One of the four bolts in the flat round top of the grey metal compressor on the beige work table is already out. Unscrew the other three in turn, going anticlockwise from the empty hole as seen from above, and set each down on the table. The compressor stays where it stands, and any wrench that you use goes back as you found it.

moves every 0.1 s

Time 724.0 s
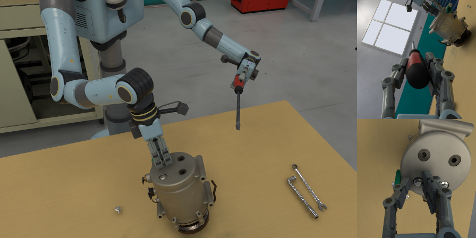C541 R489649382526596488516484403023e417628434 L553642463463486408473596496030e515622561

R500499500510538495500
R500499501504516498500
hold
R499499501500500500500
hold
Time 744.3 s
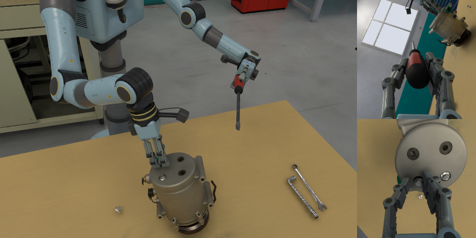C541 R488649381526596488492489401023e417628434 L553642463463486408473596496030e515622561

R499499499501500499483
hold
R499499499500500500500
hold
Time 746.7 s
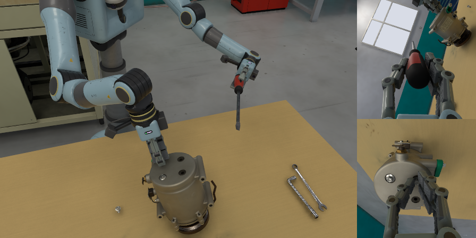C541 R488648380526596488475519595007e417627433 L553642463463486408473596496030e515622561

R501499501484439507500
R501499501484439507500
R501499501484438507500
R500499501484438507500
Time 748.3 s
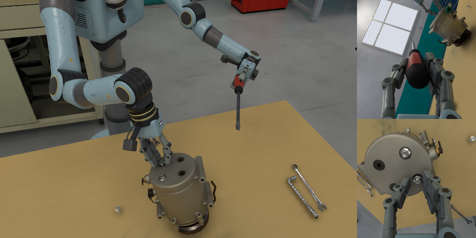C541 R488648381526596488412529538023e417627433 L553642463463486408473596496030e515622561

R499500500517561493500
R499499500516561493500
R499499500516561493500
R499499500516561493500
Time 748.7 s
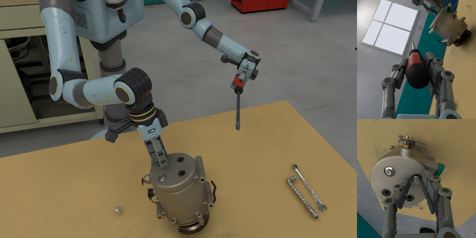C541 R488648381526596488474519595023e417627433 L553642463463486408473596496030e515622561

R499500500517561493500
R499499500516561493500
R499499501516561493500
R499499501516561493500
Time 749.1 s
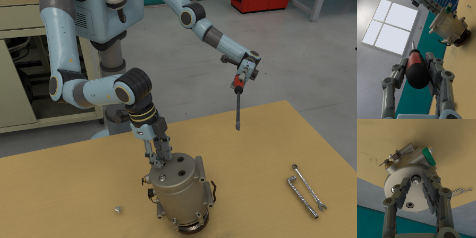C541 R488648381526596488555495584023e417627433 L553642463463486408473596496030e515622561

R499500501517561493500
R500500501516561493500
R500499501516561493500
R500499501516561493500
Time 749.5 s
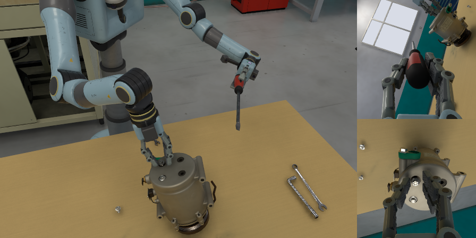C541 R488648381526596488596476513023e417627433 L553642463463486408473596496030e515622561

R499499501516561492500
R499500501516561492500
R499500501516561493500
R500499501517561493500
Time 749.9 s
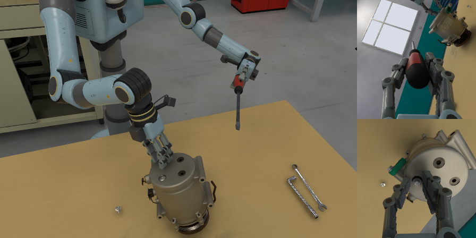C541 R488648381526596488569473432023e416628433 L553642463463486408473596496030e515622561

R501499501516561493500
R500499501516561493500
R500499501515555493500
R500499500509535495500
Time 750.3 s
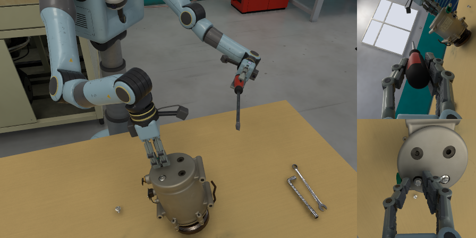C541 R488648381527596489498489401023e417627433 L553642463463486408473596496030e515622561

R500499500503514498500
hold
R499499501500500500500
hold
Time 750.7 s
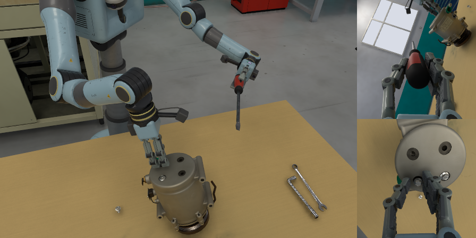C541 R488648381527596488492490401023e417628433 L553642463463486408473596496030e515622561

R499500500500500500483
hold
hold
R500499501
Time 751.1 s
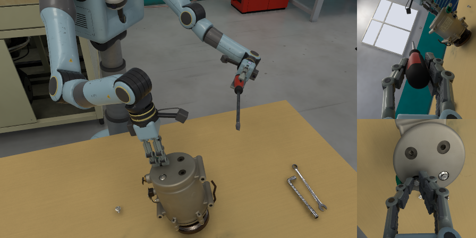C541 R488648381526596488492490401009e417628433 L553642463463486408473596496030e515622561

hold
R500499500500500500500
hold
R500499500496485502500
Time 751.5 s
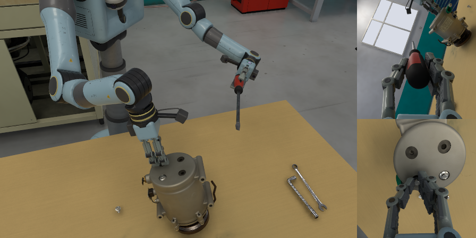C541 R488648381526596488493490401007e417628434 L553642463463486408473596496030e515622561

R500499500490463504500
R499499499486446506500
R499499500484440507500
R500499500484438507500
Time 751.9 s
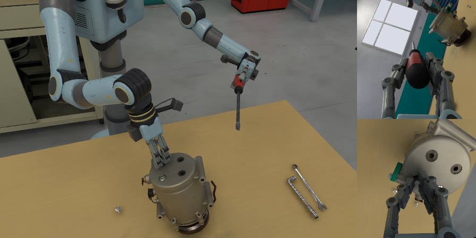C541 R488648381526596488552476418007e416627433 L553642463463486408473596496030e515622561

R500499500484438507500
R500499500484439507500
R500499500484439507500
R501499500484439507500
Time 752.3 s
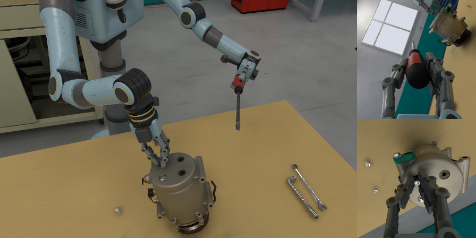C541 R488648380526596488597474501007e416627433 L553642463463486408473596496030e515622561

R501499500484439507500
R501499500484439507500
R501499500484439507500
R501499500484439507500
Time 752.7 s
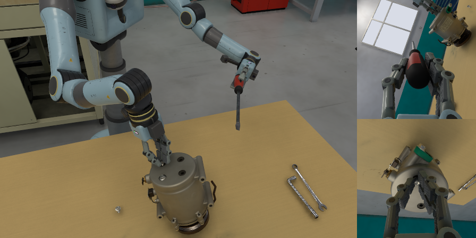C541 R488648380526596488564492577007e417627433 L553642463463486408473596496030e515622561

R501499500484439507500
R501499500484439507500
R501499500484439507500
R501499501484439507500
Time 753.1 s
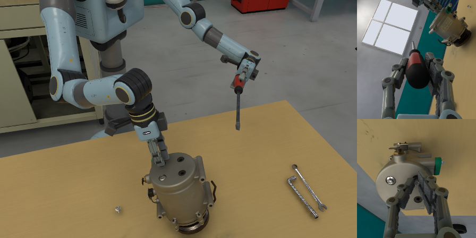C541 R488648380526596488496513599007e417627433 L553642463463486408473596496030e515622561

R501499501484439507500
R500499501484438507500
R500499501484438507500
R500499501484439507500
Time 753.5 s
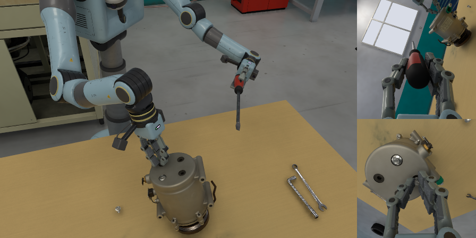C541 R488648380526596488423528557007e417627433 L553642463463486408473596496030e515622561

R500499501484439507500
R500499501484439507500
R500499501485439507515
R500499501488454505500
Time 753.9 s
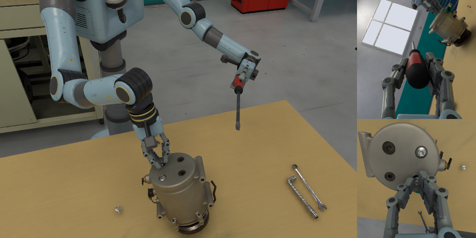C541 R488648381526596488406522475008e417627433 L553642463463486408473596496030e515622561

R500499501494476502500
hold
hold
R499499500504515498500
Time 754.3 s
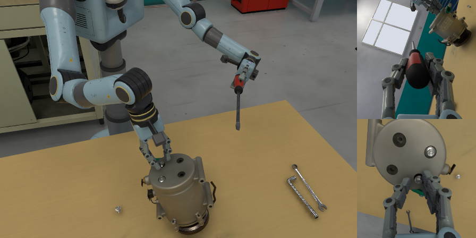C541 R488648381526596489412519455022e417627433 L553642463463486408473596496030e515622561

R500499500510537496500
R500499500514554494500
R500500500516560493500
R499500500516561493500
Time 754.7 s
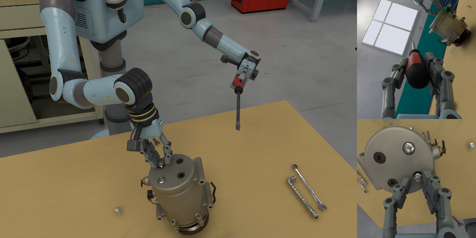C541 R488648380526596489408529528022e417627433 L553642463463486408473596496030e515622561

R499499500516561493500
R499499500516561493500
R499499500516561493500
R499500500516561493500
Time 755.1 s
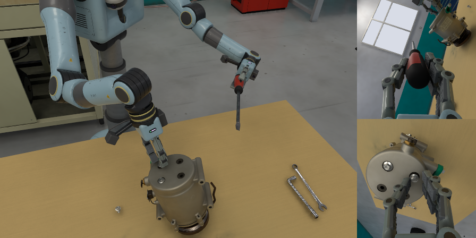C541 R488648380526596488464521591022e417627433 L553642463463486408473596496030e515622561

R499500500516561493500
R499500501517561493500
R499500501517561493500
R499499500516561493500
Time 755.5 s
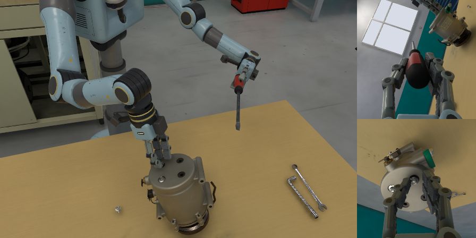C541 R488648380526596488546498589022e417627433 L553642463463486408473596496030e515622561

R499499500516561493500
R499499501516561493500
R499500501516561493500
R500500501516561493500
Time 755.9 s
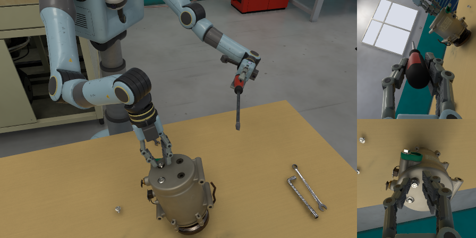C541 R488648380526596488592479534022e416627433 L553642463463486408473596496030e515622561

R500500501516561493500
R500499501516561493500
R499499501516561493500
R500499501516561492500
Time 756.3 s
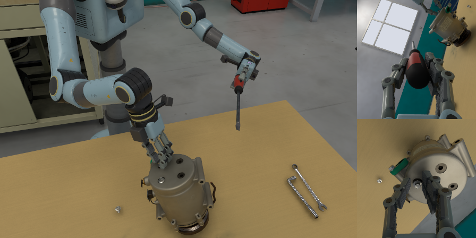C541 R488648381526596488576472441022e417627433 L553642463463486408473596496030e515622561

R500499501516561492500
R500499501516561493500
R499499501516561493500
R500499501512546495500
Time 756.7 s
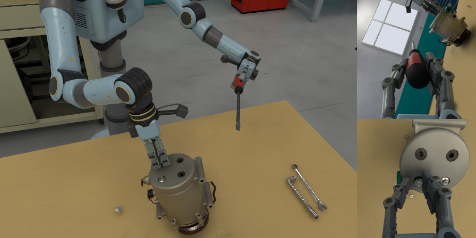C541 R488648381526596488504487401022e417627433 L553642463463486408473596496030e515622561

R500499500506524497500
hold
hold
R499500501
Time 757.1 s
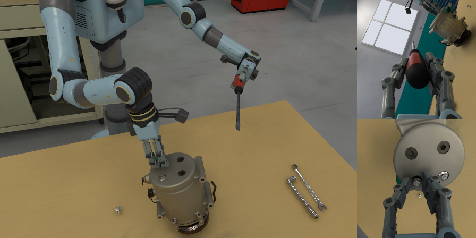C541 R488648381526596488492490401022e417627433 L553642463463486408473596496030e515622561

hold
R499499501500500500484
hold
hold
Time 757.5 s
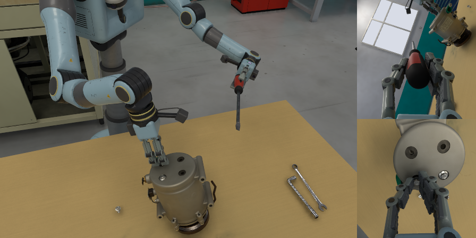C541 R488648381526596488492490401008e417627433 L553642463463486408473596496030e515622561

hold
R500499500
hold
R500499500499494500497
R500499500493474503500
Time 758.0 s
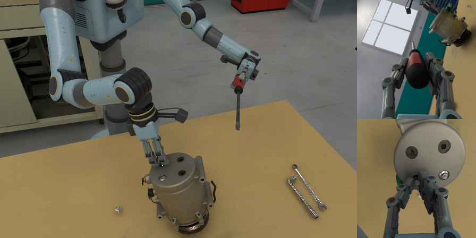C541 R488648381526596488492490401007e417627433 L553642463463486408473596496030e515622561

R500500500488453505500
R500500501485442506500
R500499500484439507500
R500499500483439507500
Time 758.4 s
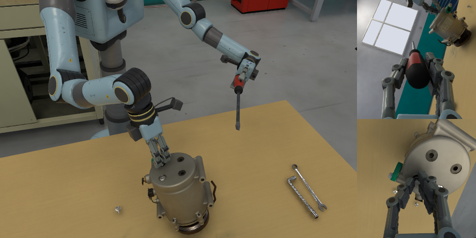C541 R488648381526596489561475425007e416627433 L553642463463486408473596496030e515622561

R500499500484439507500
R500499500484439507500
R500499500484439507500
R500499500484439507500
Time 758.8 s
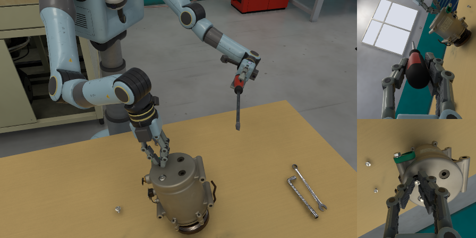C541 R487648381526596488596473490007e416627433 L553642463463486408473596496030e515622561

R500499500484439507500
R501499500484439507500
R501499500484438507500
R501499500484439507500
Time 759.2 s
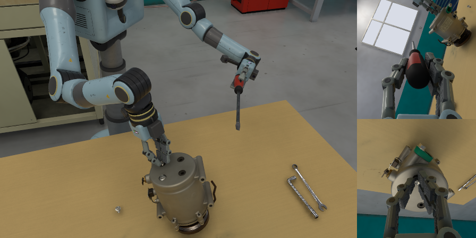C541 R488648380526596488563492577007e417627433 L553642463463486408473596496030e515622561

R501499500484439507500
R500499500484439507500
R500499500484439507500
R500499501484439507500
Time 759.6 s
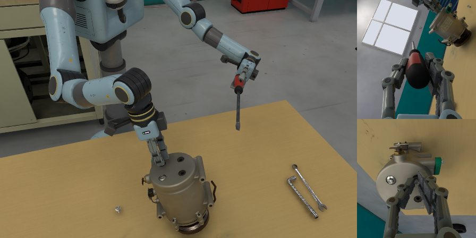C541 R488648380526596488485516598007e417627433 L553642463463486408473596496030e515622561

R500499501484439507500
R500499501484439507500
R500499501484439507500
R500499501484439507500
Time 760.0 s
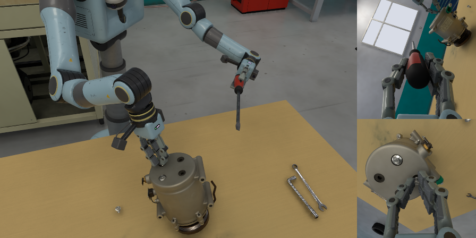C541 R488648380526596488417529549007e417627433 L553642463463486408473596496030e515622561

R500499501484439507500
R500499501484439507500
R500499501485444507516
R500499501491464504500
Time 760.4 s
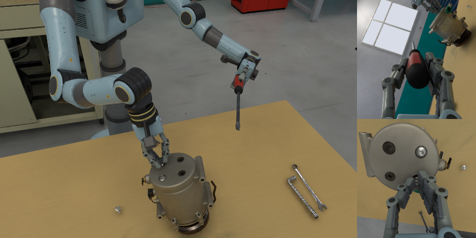C541 R488648380526596488408521467007e417627433 L553642463463486408473596496030e515622561

hold
hold
R499500500501505499500
R499500500506525497500
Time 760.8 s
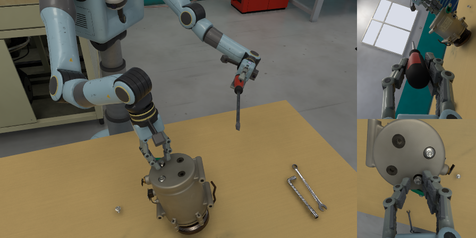C541 R488648381526596489412519456023e417627433 L553642463463486408473596496030e515622561

R499500500512547495500
R500499500516559493500
R500499500516561493500
R499499500516561493500
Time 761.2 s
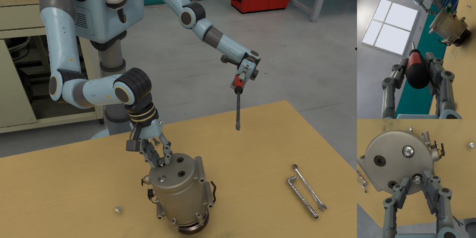C541 R488648380526596488408529528023e417627433 L553642463463486408473596496030e515622561

R499499500516561493500
R499499500516561493500
R499499500516561493500
R499500501516561493500
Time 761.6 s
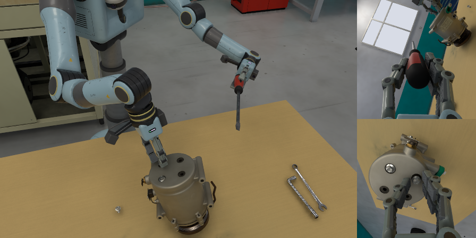C541 R488648380526596488464521591023e417627433 L553642463463486408473596496030e515622561

R499500501516561493500
R499500501517561493500
R499499500517561493500
R499499500516561493500
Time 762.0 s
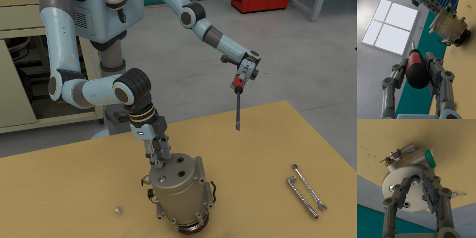C541 R488648380526596489536501593023e417627433 L553642463463486408473596496030e515622561

R499499501516561493500
R500500502516561493500
R500499501516561493500
R500499501516561493500
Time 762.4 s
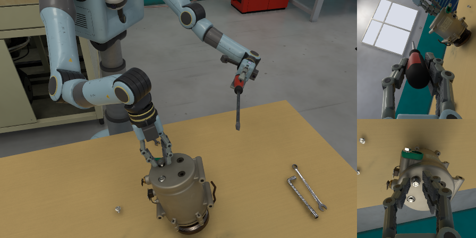C541 R488648381526596488595477523023e417627433 L553642463463486408473596496030e515622561

R499499501516561493500
R499500501516561493500
R500500501516561493500
R500499501516561493500
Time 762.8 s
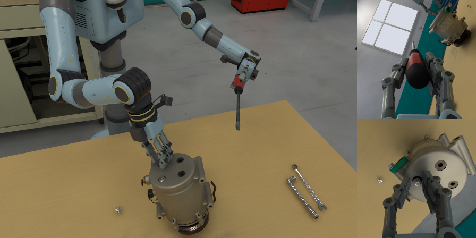C541 R488648381526596488576473441023e417627433 L553642463463486408473596496030e515622561

R500499501516561493500
R500499500516561493500
R500499500514555493500
R500499501509535495500
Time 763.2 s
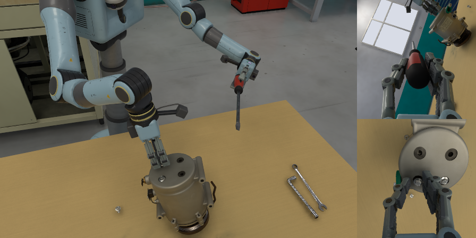C541 R488648381526596489505487401023e417627433 L553642463463486408473596496030e515622561

R499499501504514498500
hold
hold
hold
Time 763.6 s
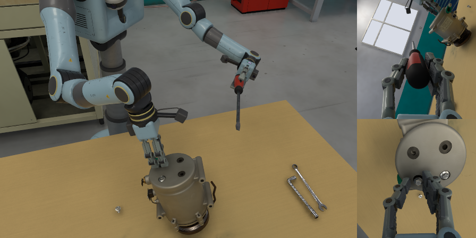C541 R488648381526596489492491401023e416627433 L553642463463486408473596496030e515622561

R500499500499500500500
R500500499499500500483
R500500499
hold
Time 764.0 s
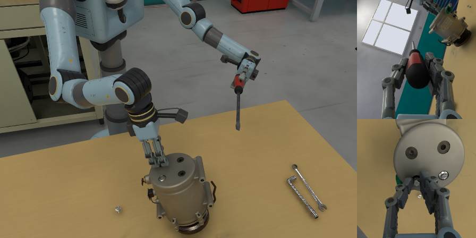C541 R488648380526596488492490401010e417627433 L553642463463486408473596496030e515622561

hold
hold
hold
R499499500499497501500
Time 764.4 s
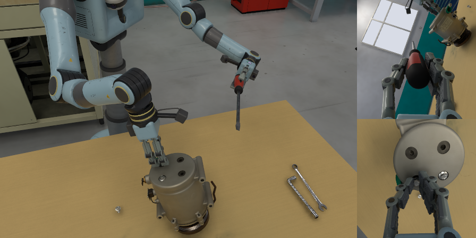C541 R488648380526596488493490401009e417627433 L553642463463486408473596496030e515622561

R499499500494477503500
R499499500488455505500
R499499501485442507500
R499499501484440507500
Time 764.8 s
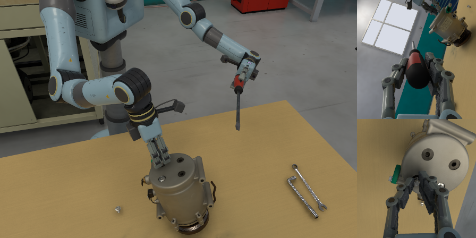C541 R488648380526596488550476417009e417627433 L553642463463486408473596496030e515622561

R499499501484439507500
R499499500484439507500
R499499500484439508500
R500499500484439508500
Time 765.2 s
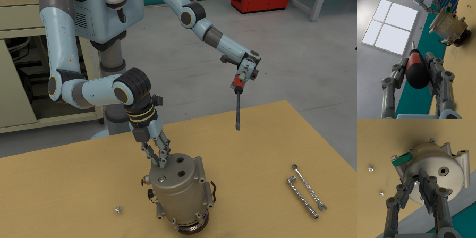C541 R487648380526596488596473488009e416627433 L553642463463486408473596496030e515622561

R500499500484439507500
R500499500484439507500
R500499499484439507500
R501499500484439507500
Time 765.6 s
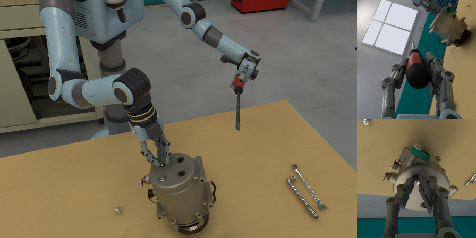C541 R487648380526596488573489568009e416627433 L553642463463486408473596496030e515622561

R501499500484439507504
R501499500484439507500
R501499500484439507500
R501499501484439507500
